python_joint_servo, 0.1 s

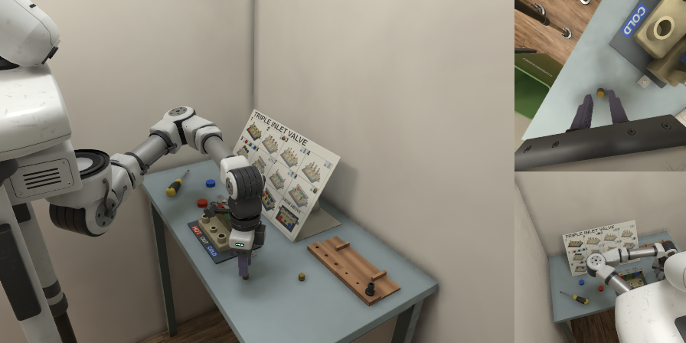R joints -39 99 83 135 79 88 125, 534 -164 40, 0 0 -100, 65 76 0, 28. Torso joints 546. Base. Camera 208 -750 646, 46 75 -47, 86 -51 1
arm.servo_j([-0.688, 1.733, 1.454, 2.353, 1.372, 1.537, 2.175])
arm.gripper.move(0.028)
torso.move(0.546)
base.move(0.000, 0.000, 0.000)

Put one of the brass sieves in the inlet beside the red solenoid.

arm.servo_j([-0.685, 1.725, 1.474, 2.352, 1.391, 1.529, 2.175])
